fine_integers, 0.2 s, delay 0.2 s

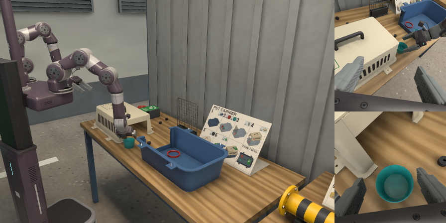R 359 -379 76, 61 36 -71, 50 -86 -1, 94. L 335 -37 341, 32 -76 -57, -90 -42 6, 94. Base. Camera -718 -1460 780, 77 55 -33, 58 -82 0
35939,-37920,7639,-26311,-7021,-10812,9400,33475,-3706,34075,20351,-12474,10110,9400,0,0,0

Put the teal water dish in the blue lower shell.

37383,-37806,4853,-26315,-7011,-10803,9400,33497,-3707,34063,20342,-12471,10119,9400,0,0,0
